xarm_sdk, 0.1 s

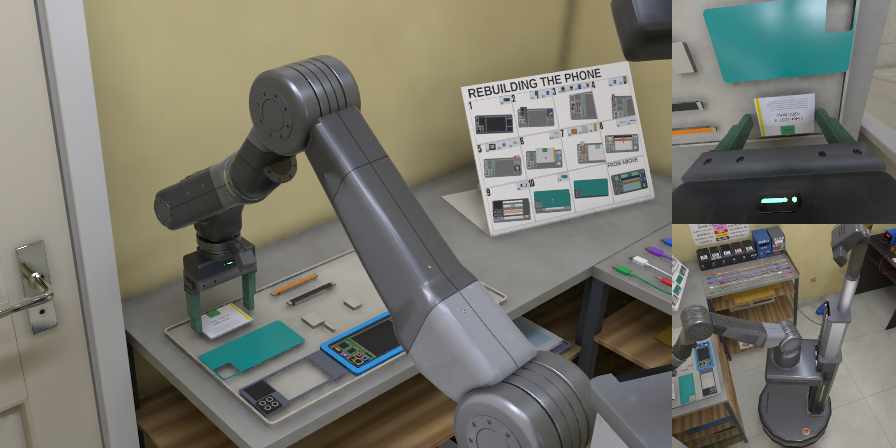R 650 215 30, 0 0 -100, -37 93 1, 92. Base. Camera -556 429 866, 83 -28 -48, -32 -95 1
arm.set_servo_cartesian([649.9, 214.7, 29.9, 179.7, -0.1, -158.3])
arm.set_gripper_position(714)
base.move(0.0, 0.0, 0.0)

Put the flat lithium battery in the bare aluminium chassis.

arm.set_servo_cartesian([649.9, 214.5, 25.9, 179.7, -0.1, -158.3])
base.move(-0.1, 0.0, 0.0)
